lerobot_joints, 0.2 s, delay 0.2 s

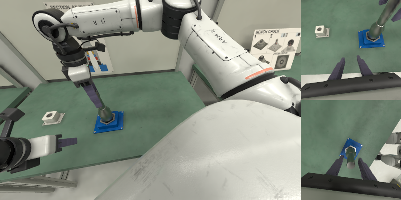R joints 112 18 -106 79 -68 85 161, 507 -74 988, 0 0 -100, -98 22 0, 60. L joints 56 40 -58 126 -127 93 46, 455 104 901, 41 -21 -89, -44 -90 0, 49. Torso joints 332. Base. Camera 130 -52 1301, 52 -45 -73, -65 -76 0
{"right_j1.pos": 112.0, "right_j2.pos": 17.7, "right_j3.pos": -106.3, "right_j4.pos": 79.5, "right_j5.pos": -67.8, "right_j6.pos": 85.3, "right_j7.pos": 160.7, "right_grip.pos": 47, "left_j1.pos": 56.5, "left_j2.pos": 39.5, "left_j3.pos": -58.2, "left_j4.pos": 126.0, "left_j5.pos": -126.7, "left_j6.pos": 92.7, "left_j7.pos": 45.6, "left_grip.pos": 38, "t1.pos": 332.2, "forward.pos": 0.0, "left.pos": 0.0, "turn_left.pos": 0.0}

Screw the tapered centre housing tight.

{"right_j1.pos": 114.6, "right_j2.pos": 17.2, "right_j3.pos": -103.5, "right_j4.pos": 76.6, "right_j5.pos": -65.9, "right_j6.pos": 90.1, "right_j7.pos": 152.3, "right_grip.pos": 47, "left_j1.pos": 56.5, "left_j2.pos": 39.5, "left_j3.pos": -58.2, "left_j4.pos": 126.0, "left_j5.pos": -126.7, "left_j6.pos": 92.7, "left_j7.pos": 45.6, "left_grip.pos": 38, "t1.pos": 332.2, "forward.pos": 0.1, "left.pos": -0.1, "turn_left.pos": 0.0}
